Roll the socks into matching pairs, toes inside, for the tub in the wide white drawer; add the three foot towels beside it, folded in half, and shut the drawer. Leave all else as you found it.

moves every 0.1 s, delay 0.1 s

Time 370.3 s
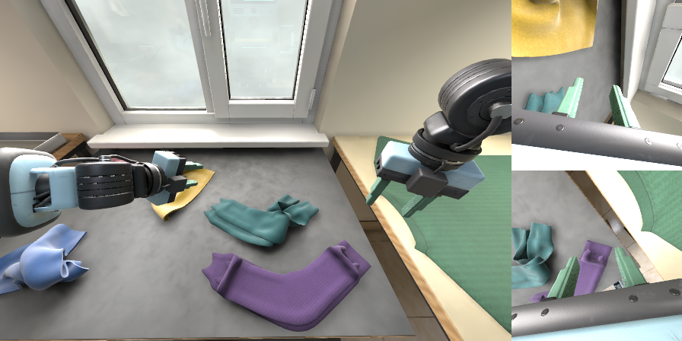C543 R564570302500600500590500456053e629520259 L456578339536556575539418543040e370530263 E500543

R479507509500500500496 L486477512529518517500e487503481
R478506509 L488480510529517520500
R478506508 L490481509529515522500
R479507508 L491484508528513523500
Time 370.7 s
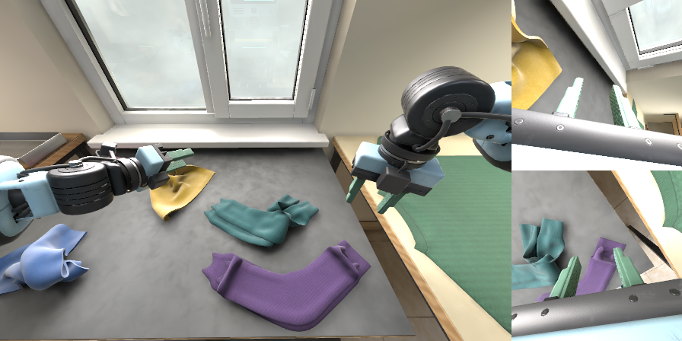C543 R555573305500600500590500456049e622519266 L450567344547532582566425492040e364532255 E500543

R479507509500500500497e482496516 L492486508527512524500
R478506509 L494488508527511525500
R478506508 L494489507527510526500
R479507507 L495491506526509527500
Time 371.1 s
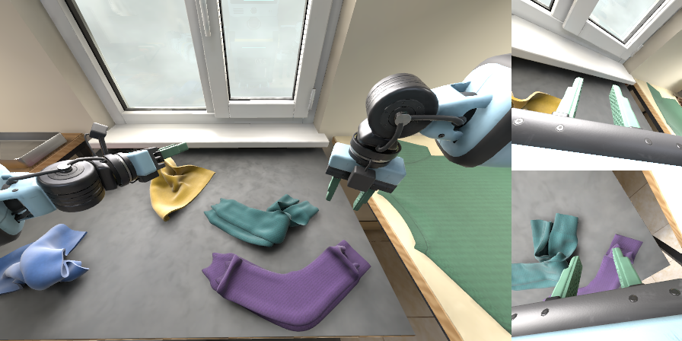C543 R546575309500600500590500456046e614518274 L446561348553516583582466454040e362534252 E500543

R479507507500501500496 L497492506526508527500
R478507508 L498494506526507527500
R478508508 L498494506526506528500
R479508507 L499494505526506528500e502502503
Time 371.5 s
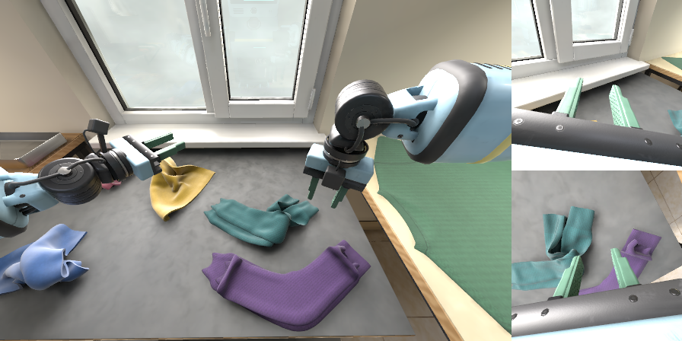C543 R536579312500600500589499455042e606519280 L445557350558507581578523442040e362537251 E500543

R479507507500500500497 L500495504526506528500e502502503
R479507507 L500496504526505528500
R478508507 L500496503526504528500
R478508507 L500497503526504528500
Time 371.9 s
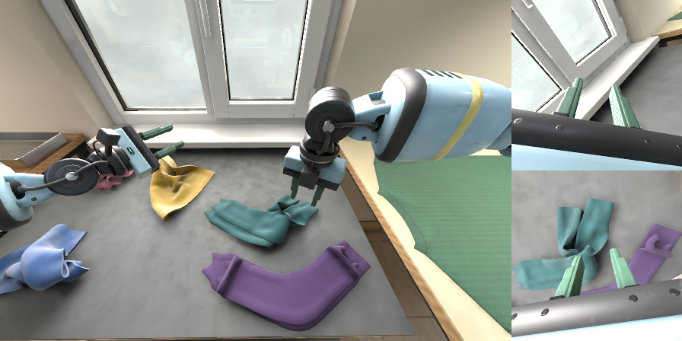C543 R525583316501600499589499455039e595520287 L444555353562501578548578460040e362538252 E500543

R478507507501500500496 L500497502526504529500
R479507507 L499498501526504529500
R479507507 L499497500526504528500e500496500
R478508507 L499498499526503528500
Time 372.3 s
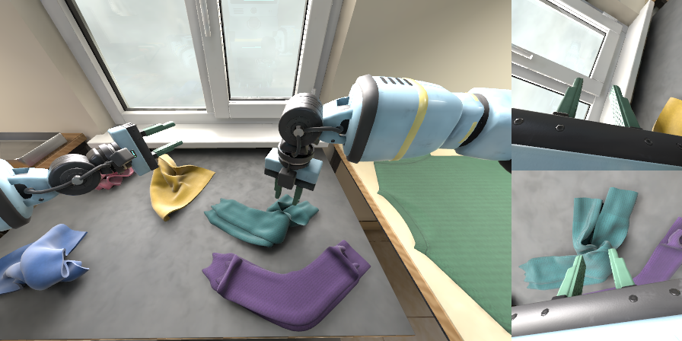C543 R516586319501600500589499455035e586522291 L444554353566500575506600495040e362538253 E500543

R477508506e476503507 L499497499526503528500
R475507506e475502506 L498498498526503529500
R473506507500500501497e473504506 L498498497526502528500
R472507508 L498499497526502527500
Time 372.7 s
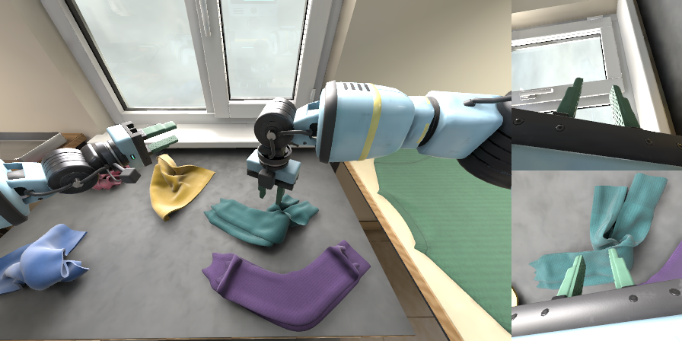C543 R507589321501600500589499455035e577523293 L444553353569500573469590530040e362537252 E500543

R472507508 L499500498527503528500
R472507507 L499498499527503528500
R474508506 L499499498527502527500
R477508506 L500499499528502527500e500500500
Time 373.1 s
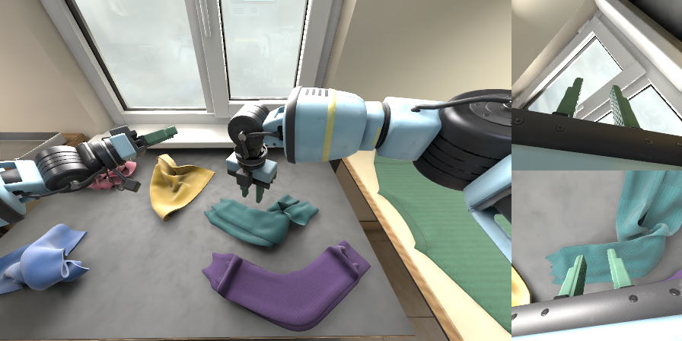C543 R494592325500600499589500455032e565526295 L443552352571501571439551561040e362537251 E500543

R480509505501500500497 L501500500528502527500
R484510504 L502498501528502526500
R489512503 L501499501528502526500
R494514502 L501499502528502526500
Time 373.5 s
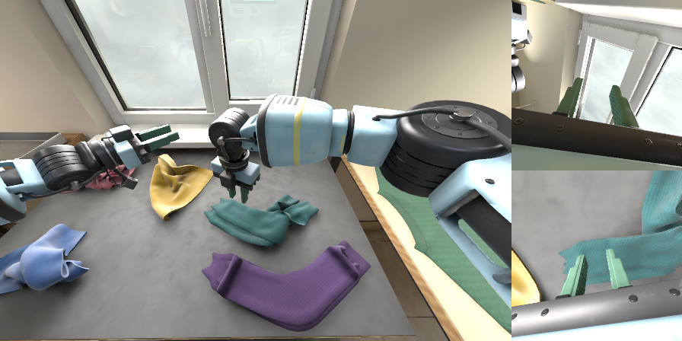C543 R485596327500600500589500455029e554531295 L443552352572500569431486571040e362539251 E500543

R498514500500500500500 L502499502527502525500
R500513500 L502499502521502520500
R501511500 L501499502513501513500
R501506500 L500499501507501506500
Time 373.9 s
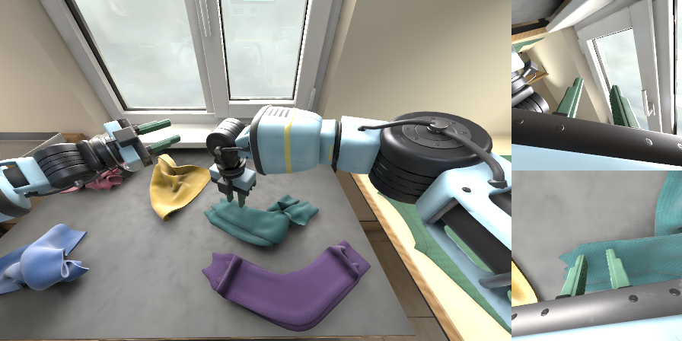C543 R484602327500600500589500455029e553533295 L444551352573500568444444561040e362540252 E500543

R500502500 L500500500
hold
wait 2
R500501500
hold
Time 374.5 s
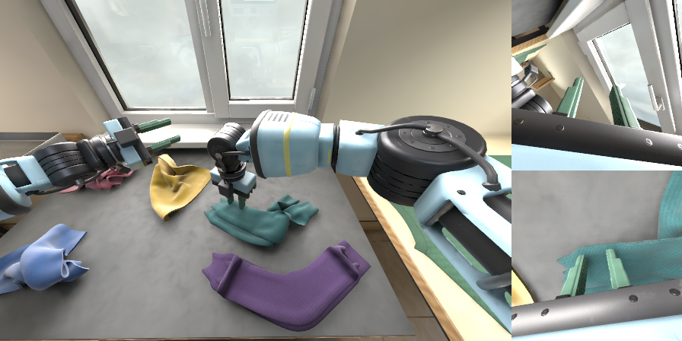C543 R484603327500600500589500455029e553534295 L444551353574500567448437557040e362540252 E500543

R500502500
R500503500
R500503500
R500502500
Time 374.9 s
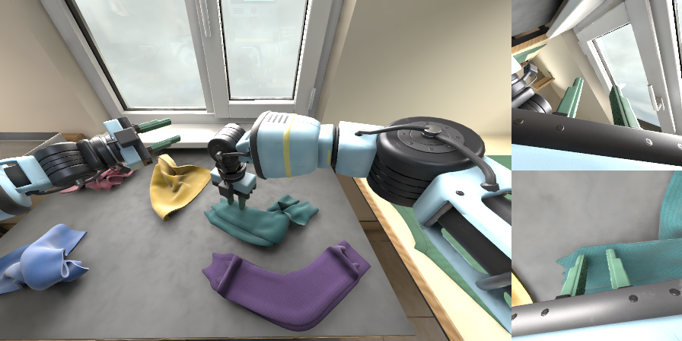C543 R484604327500600500589500455029e553535296 L444551353574500567448437557040e362540252 E500543

R500502500
R500503500
hold
hold
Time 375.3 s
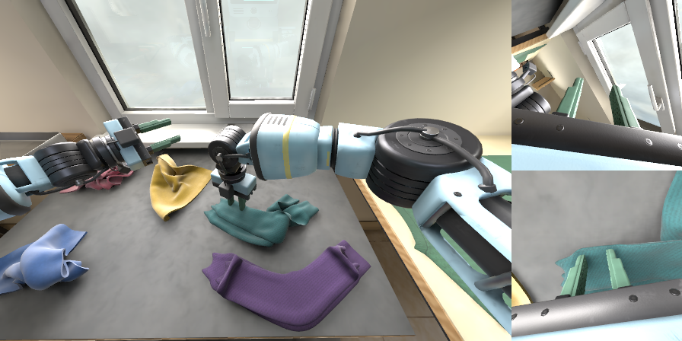C543 R484605327500600500589500455029e553535296 L444551353574500567448437557040e362540252 E500543

hold
R501498502
R502498504
R503500506
R503503505
